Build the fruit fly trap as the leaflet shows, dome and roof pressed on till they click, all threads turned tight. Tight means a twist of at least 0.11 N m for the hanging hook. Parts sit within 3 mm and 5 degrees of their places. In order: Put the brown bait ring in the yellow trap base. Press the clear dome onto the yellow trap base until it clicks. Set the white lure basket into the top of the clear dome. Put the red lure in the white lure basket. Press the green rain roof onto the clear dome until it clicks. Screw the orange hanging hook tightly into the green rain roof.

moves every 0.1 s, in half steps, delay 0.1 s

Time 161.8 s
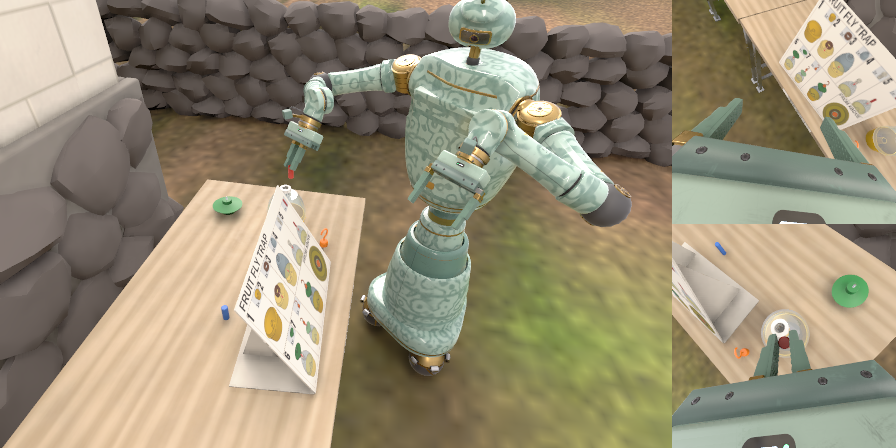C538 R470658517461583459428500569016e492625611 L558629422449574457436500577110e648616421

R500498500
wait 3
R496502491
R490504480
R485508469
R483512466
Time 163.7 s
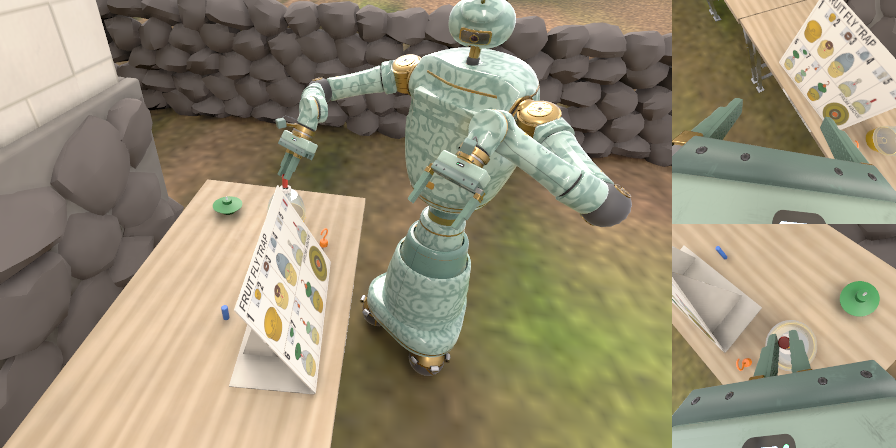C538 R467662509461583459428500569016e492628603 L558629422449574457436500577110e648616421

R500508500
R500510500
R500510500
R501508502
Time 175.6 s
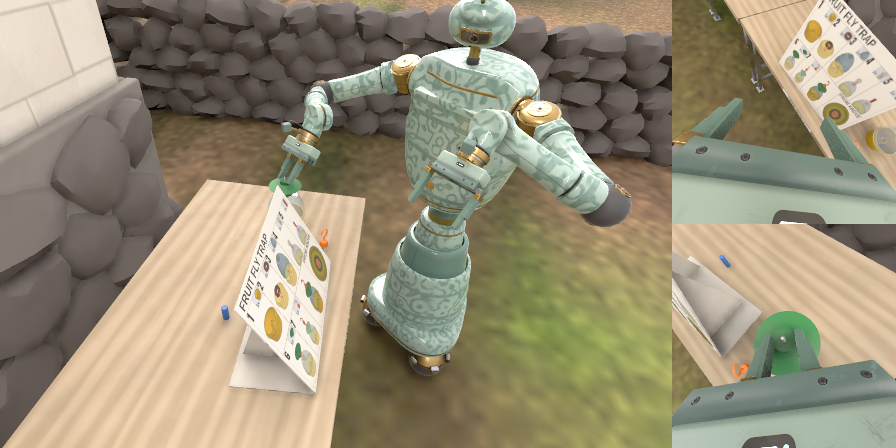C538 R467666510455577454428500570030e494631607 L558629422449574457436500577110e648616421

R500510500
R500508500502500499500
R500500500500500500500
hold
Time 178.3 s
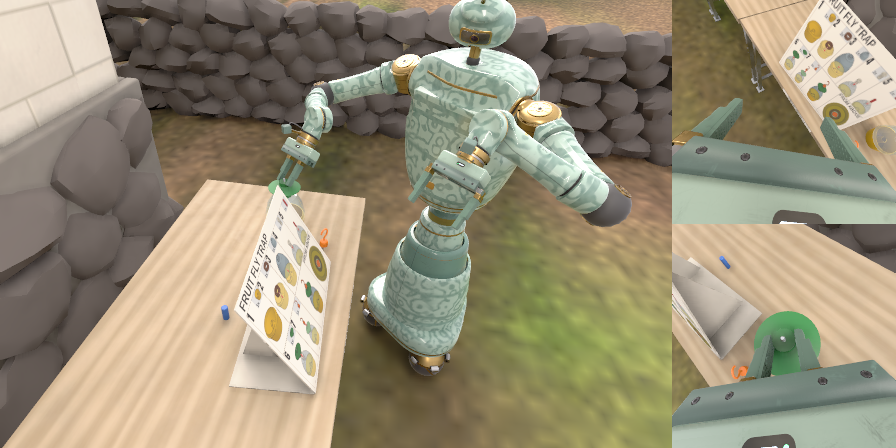C538 R467667509454576453428499570030e494632607 L558629422449574457436500577110e648616421

R503496500502500499500
R501494502
hold
hold
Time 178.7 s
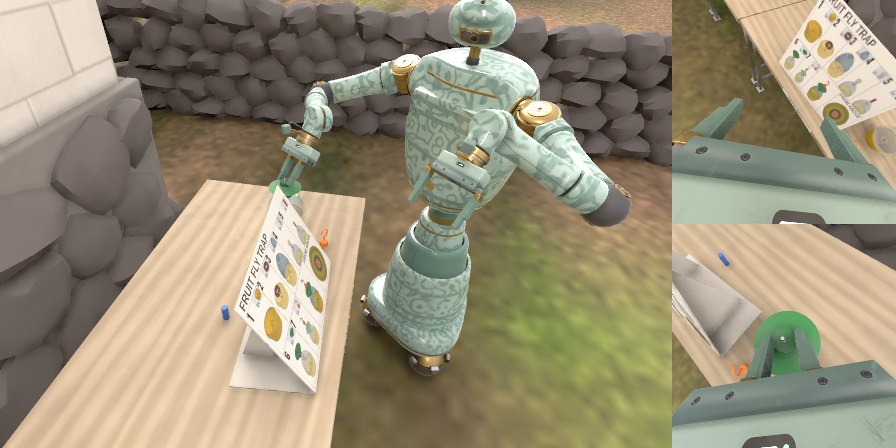C538 R467667509455577455428499570030e494632607 L558629422449574457436500577110e648616421

hold
hold
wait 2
R502500499500500500520
hold
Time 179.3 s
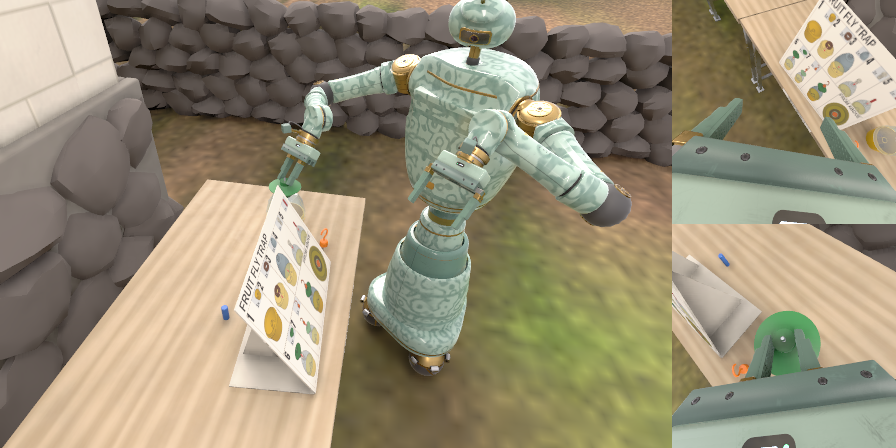C538 R467667510455577454428500570030e494632607 L558629422449574457436500577110e648616421

R501500502
hold
hold
hold
hold
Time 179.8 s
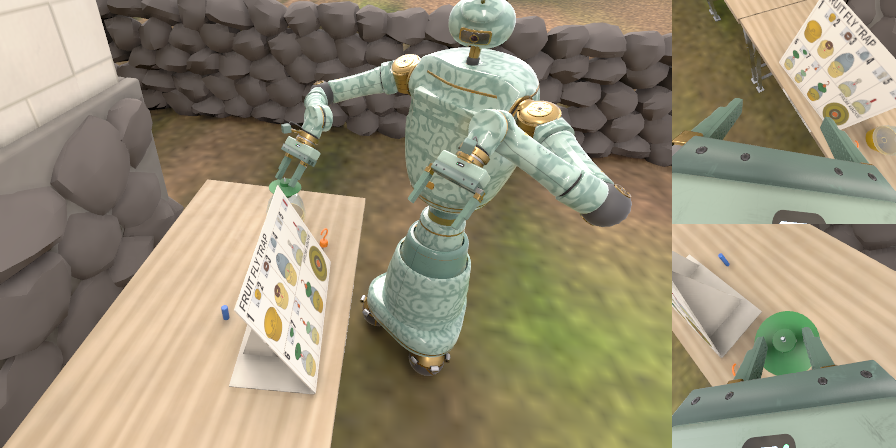C538 R467667510455577454428500570050e494632607 L558629422449574457436500577110e648616421

R500490500
R503480500500500500508
R513472498502502496500
R524472495505504494500
R543480489509506489500
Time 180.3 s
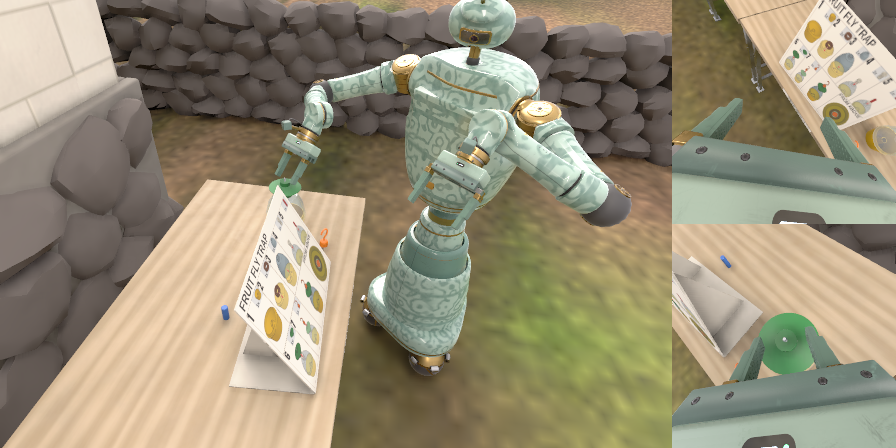C538 R468663509456577455429500570058e493630606 L558629422449574457436500577110e648616421

R560492484514508482500
R572506480518510477500
R577518477519512474500
R573532475520514473500
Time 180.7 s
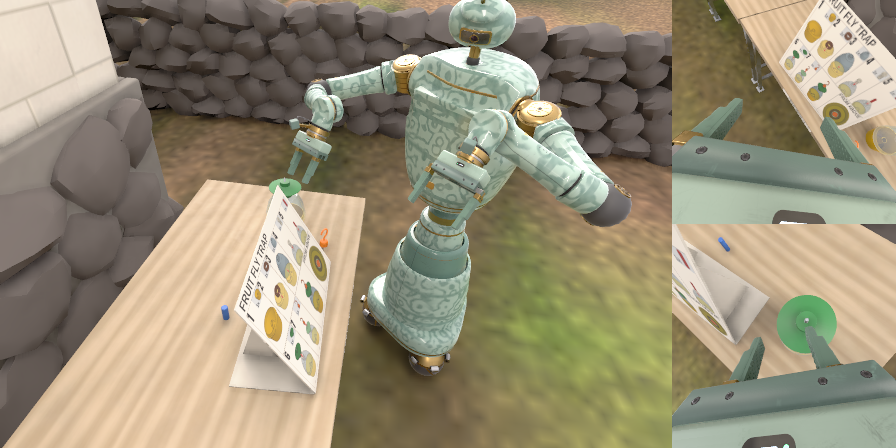C538 R477661507461584463432501573058e491627596 L558629422449574457436500577110e648616421

R561542471520514473500
R545554467520512473500
R533562464520512473500
R526566464519514474500
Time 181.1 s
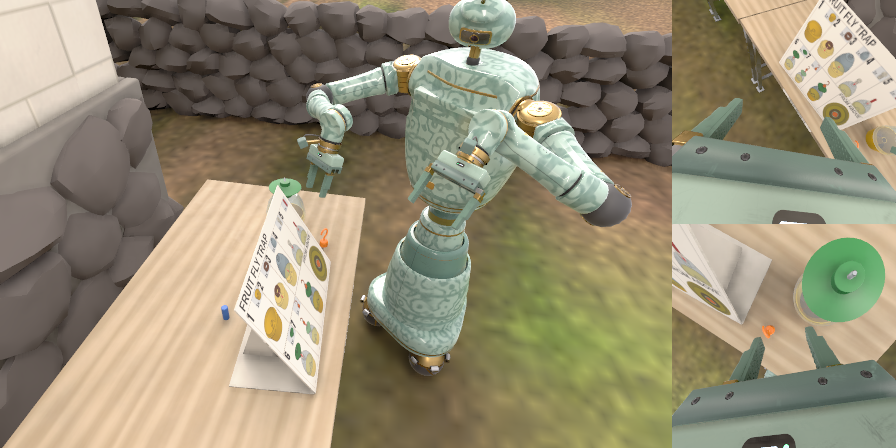C538 R492670500478596481441502581058e492627581 L558629422449574457436500577110e648616421

R523564464517512476500
R519558469515510480500
R517550473513508483500
R512536479509506489500
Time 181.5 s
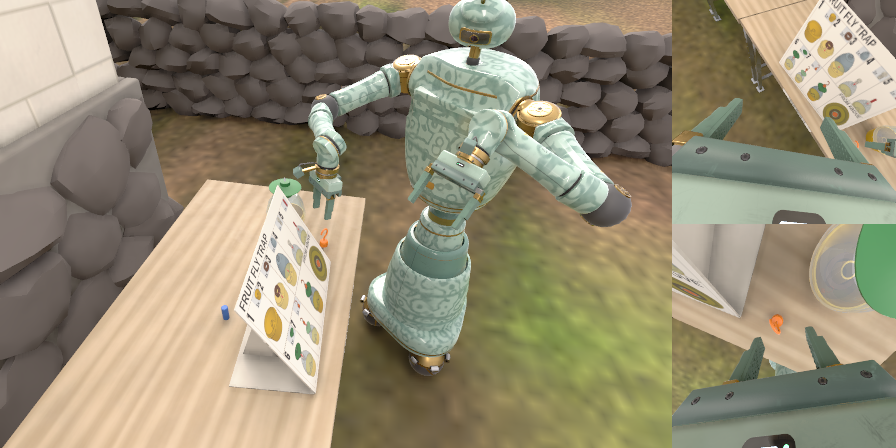C538 R497684493494600496449501586058e498631567 L558629422449574457436500577110e648616421

R508524487504504495500
R505512494500502497500
R502506496
hold
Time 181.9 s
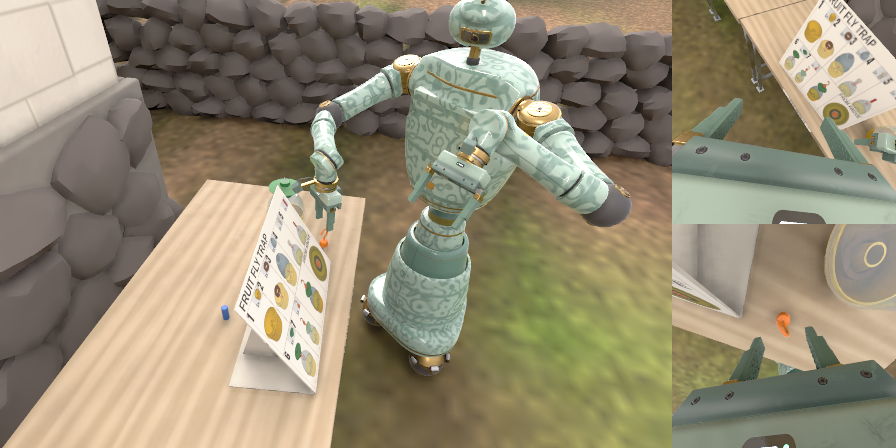C538 R499690489500600500452500588058e501633562 L558629422449574457436500577110e648616421

hold
hold
hold
hold
R501510502
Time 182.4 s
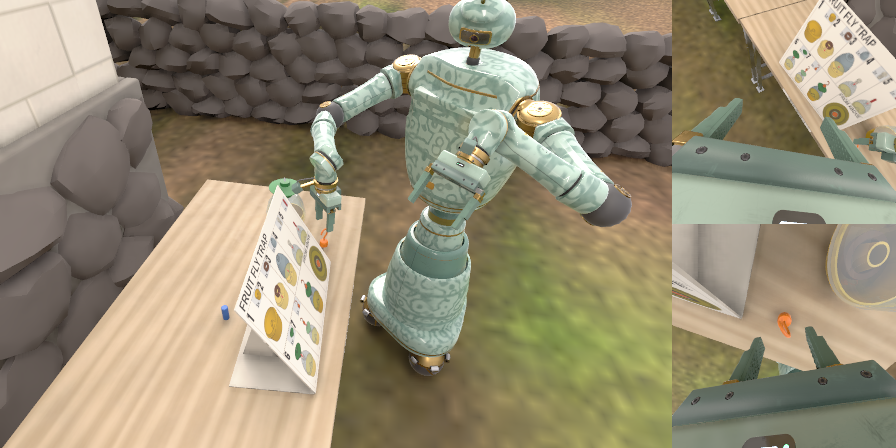C538 R499690489500600500452500588058e501633561 L558629422449574457436500577110e648616421

R501522502
R501540502
R501554502
R501560502
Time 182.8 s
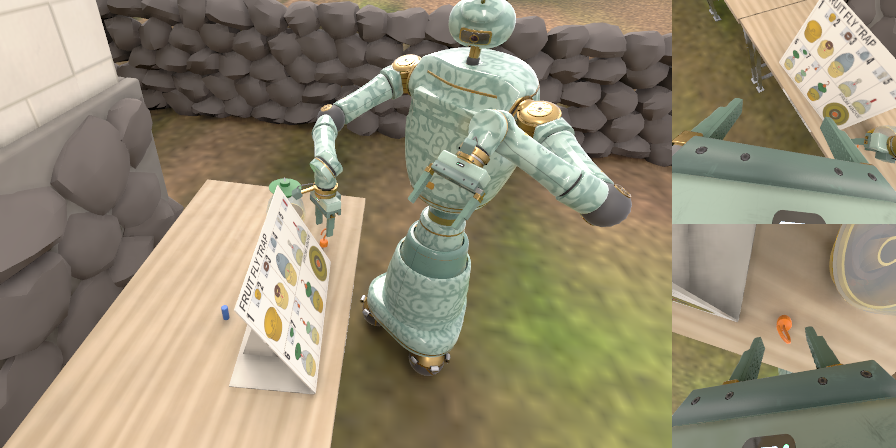C538 R499695489500600500452500588058e503636561 L558629422449574457436500577110e648616421

R501558502
R503550500
R503538500
R501522502
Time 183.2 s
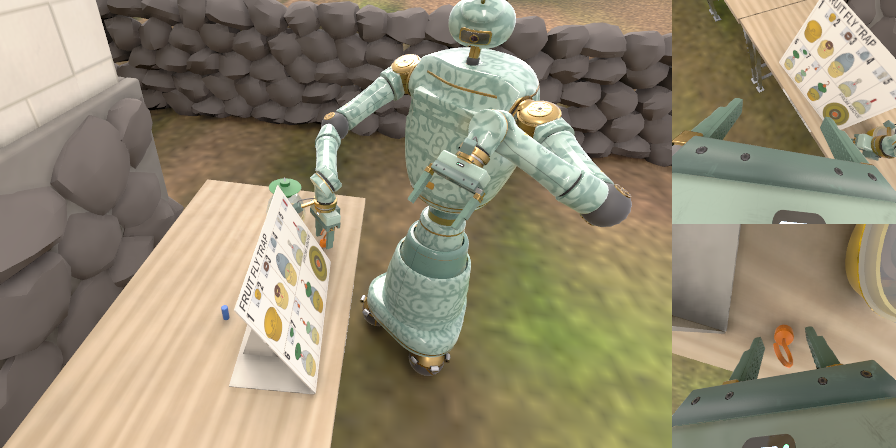C538 R500708489500600500452500588058e506642560 L558629422449574457436500577110e648616421

R500510500
hold
hold
R501498502498500501463
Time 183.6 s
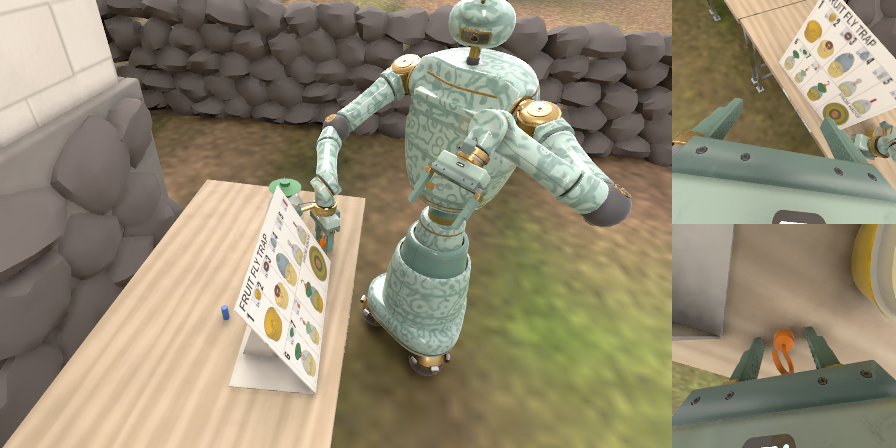C538 R500710489500600500452500588058e507643560 L558629422449574457436500577110e648616421

hold
hold
hold
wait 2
R498488501500498500500 L493504510500502503500
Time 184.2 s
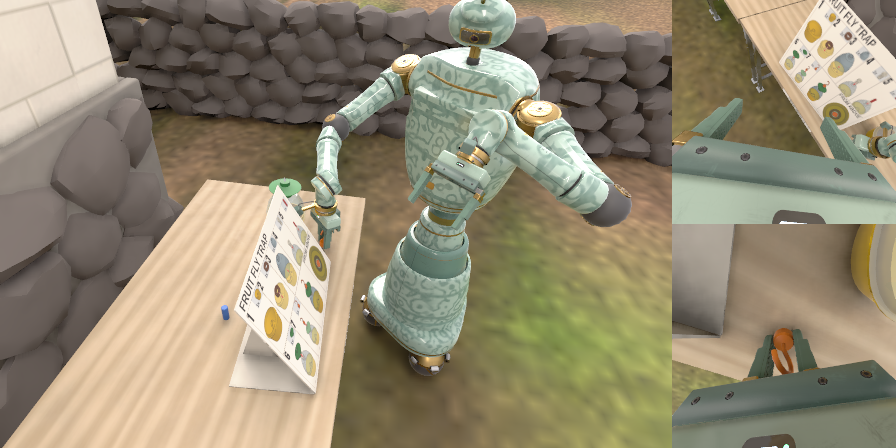C538 R500710489500600500452500588026e507643561 L558629422449574457436500577110e648616421

R498476504 L484510522498504504500
R495454506500494500500 L469516539496506508500
R491436511500490500500 L455524557494508512500
R487416517502486499500 L441532572493512515500
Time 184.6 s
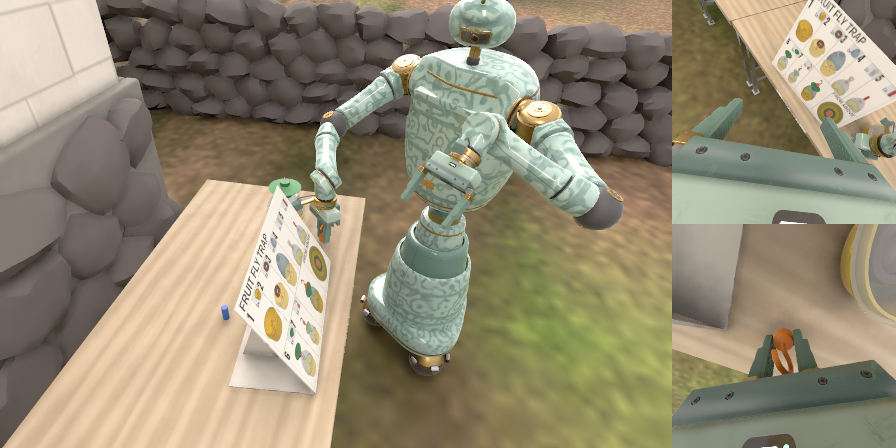C538 R499703490500600499449500586026e505641562 L553632428444571457438499579110e645619421

R481404521502482499500 L434534579493514517500
R478398524503480500500 L430536585491514519500
R477400526503480500500 L431536586491514519500
R473404527502478499500 L433536588491514519500
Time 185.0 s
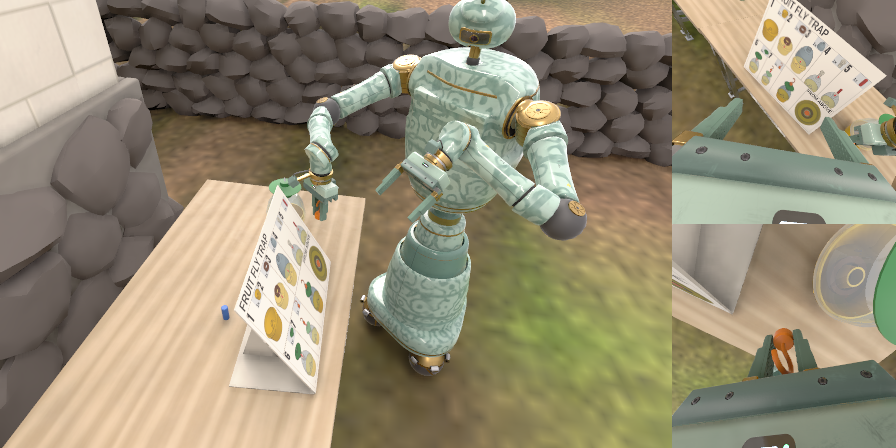C538 R495684494499600500438500579026e499632566 L539640444432561459446497584110e631629424

R463410531500478500500 L433536585492514520500
R452420539500480500500 L433536585492514520500
R443430544502480499500 L433536585491514519500
R434442545502478499500 L431536586491514519500
